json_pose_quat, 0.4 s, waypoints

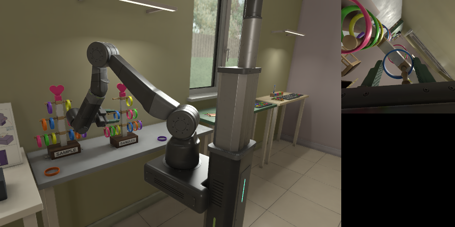R 566 -9 182, -2 -99 -16, 78 -12 61, 60. Base. Camera -419 636 522, 63 -73 -27, -75 -66 3
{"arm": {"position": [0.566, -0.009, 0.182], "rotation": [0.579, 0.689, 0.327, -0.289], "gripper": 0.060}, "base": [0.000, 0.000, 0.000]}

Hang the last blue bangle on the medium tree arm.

{"arm": {"position": [0.566, -0.010, 0.179], "rotation": [0.578, 0.691, 0.327, -0.287], "gripper": 0.076}}
